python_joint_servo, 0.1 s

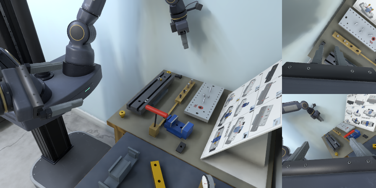R joints 14 9 -20 116 63 85 71, 397 -206 283, 34 93 -17, 83 -38 -41, 110. L joints 20 18 12 91 -36 53 31, 523 384 202, 30 15 -94, 45 -89 0, 28. Torso joints 537. Base. Camera 737 -461 547, -37 71 -60, 88 48 2
right.servo_j([0.248, 0.152, -0.358, 2.017, 1.091, 1.481, 1.233])
right.gripper.move(0.110)
left.servo_j([0.351, 0.309, 0.210, 1.585, -0.629, 0.920, 0.548])
left.gripper.move(0.028)
torso.move(0.537)
base.move(0.000, 0.000, 0.000)

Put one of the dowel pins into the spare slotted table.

right.servo_j([0.250, 0.146, -0.359, 2.021, 1.089, 1.483, 1.232])
left.servo_j([0.352, 0.301, 0.211, 1.593, -0.627, 0.918, 0.547])
base.move(0.029, 0.016, -0.050)
